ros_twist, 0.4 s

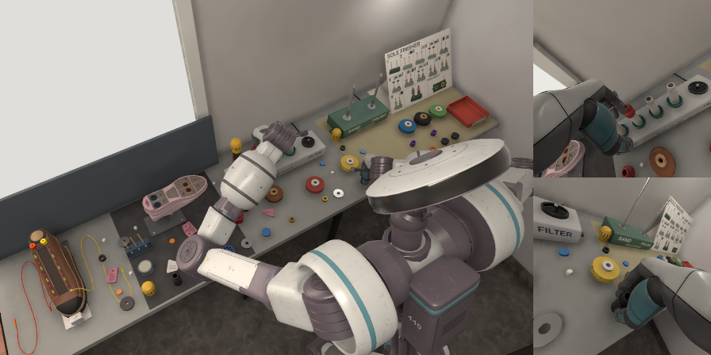R 515 -397 37, 1 0 -100, 73 -68 0, 23, tips 21 35 153, 34 78 155, 9 79 154. L 699 -8 250, 3 0 -100, -100 1 -3, 53, tips 22 -21 153, 34 -95 155, 9 -95 154. Base. Camera -110 476 1403, 50 -30 -81, -51 -86 1

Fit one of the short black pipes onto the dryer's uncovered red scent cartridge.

right_twist: {linear: {x: 0.027, y: 0.037, z: 0.148}, angular: {x: 0.01, y: 0.01, z: 0.13}}
right_gripper: {position: 0.008}
right_thumb: {thumb_x: 0.000, thumb_y: 0.006, thumb_z: -0.001}
right_index: {index_x: -0.001, index_y: -0.004, index_z: -0.001}
right_middle: {middle_x: 0.000, middle_y: -0.002, middle_z: 0.000}
left_twist: {linear: {x: -0.146, y: 0.183, z: -0.035}, angular: {x: 0.00, y: 0.00, z: 0.00}}
left_gripper: {position: 0.053}
left_thumb: {thumb_x: 0.000, thumb_y: 0.000, thumb_z: 0.000}
left_index: {index_x: 0.000, index_y: 0.000, index_z: 0.000}
left_middle: {middle_x: 0.000, middle_y: 0.000, middle_z: 0.000}
cmd_vel: {linear: {x: 0.000, y: 0.000}, angular: {z: 0.000}}
